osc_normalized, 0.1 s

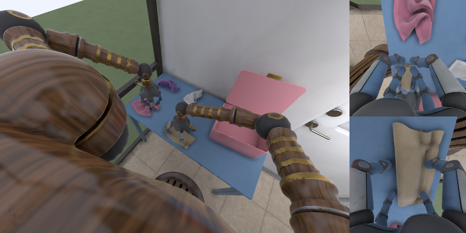R 445 249 816, -4 0 -100, -68 73 3, 123, tips 0 -71 179, 72 0 179, 0 71 179, -71 0 179. L 450 489 969, 0 0 -100, 70 71 0, 23, tips 0 21 179, 22 0 179, 0 -21 179, -22 0 179. Base. Head 35 58. Camera 93 45 1684, 43 30 -85, 57 -82 0

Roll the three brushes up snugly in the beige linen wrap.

[0.001, 0.001, -0.014, 0.000, 0.000, 0.000, -0.26, 0.000, 0.000, 0.000, 0.000, 0.000, 0.000, 0.000, 0.000, 0.000, 0.000, 0.000, 0.000, 0.000, 0.000, 0.000, 0.000, 0.000, 0.000, 0.76, 0.000, 0.000, 0.000, 0.000, 0.000, 0.000, 0.000, 0.000, 0.000, 0.000, 0.000, 0.000, 0.000, 0.000, 0.000, 0.000, 0.000]
